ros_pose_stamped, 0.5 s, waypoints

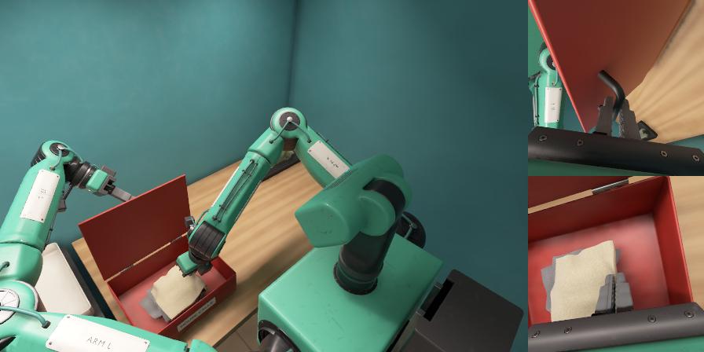R 468 124 56, 38 9 -92, -1 -100 -9, 4. L 606 187 274, -48 -58 -66, 81 0 -58, 10. Base. Camera -63 374 841, 56 -56 -61, -69 -72 3
right_pose: {position: {x: 0.4679, y: 0.1243, z: 0.0564}, orientation: {x: -0.980, y: 0.012, z: -0.193, w: 0.046}}
right_gripper: {position: 0.0037}
left_pose: {position: {x: 0.6059, y: 0.1874, z: 0.2741}, orientation: {x: -0.575, y: -0.707, z: 0.412, w: 0.002}}
left_gripper: {position: 0.0098}
base: {forward: 0.0000, left: 0.0000, turn_left: 0.000}

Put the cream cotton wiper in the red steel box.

right_pose: {position: {x: 0.4668, y: 0.1115, z: 0.0444}, orientation: {x: -0.980, y: 0.010, z: -0.195, w: 0.035}}
left_pose: {position: {x: 0.6058, y: 0.1873, z: 0.2764}, orientation: {x: -0.574, y: -0.708, z: 0.411, w: 0.001}}
left_gripper: {position: 0.0084}
